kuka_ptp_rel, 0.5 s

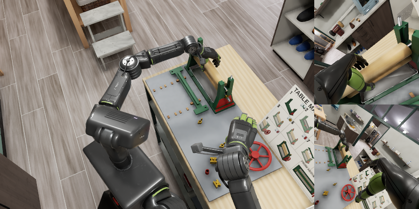R joints 134 68 -72 120 -73 80 -146, 348 -198 474, 29 17 -94, 81 47 34, 96, tips 15 -12 123, 21 106 124, 4 106 125, -13 107 122, -28 104 102. L joints 93 35 -90 57 88 -55 5, 689 251 171, 1 0 -100, -96 29 -1, 59, tips 15 -9 125, 21 -83 126, 4 -83 125, -12 -83 122, -27 -82 109. Torso joints 460. Base. Camera -44 -434 1310, 28 50 -82, 78 -61 -11

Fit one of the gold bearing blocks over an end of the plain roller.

L: PTP_REL {A1 3.24, A2 -0.55, A3 1.67, A4 -0.95, A5 0.56, A6 -4.38, A7 -0.60}
L: GRIP(56.5)
L: SET_thumb({thumb_x -0.1, thumb_y -1.7, thumb_z 0.0})
L: SET_little({little_x 0.1, little_y -2.1, little_z 0.2})
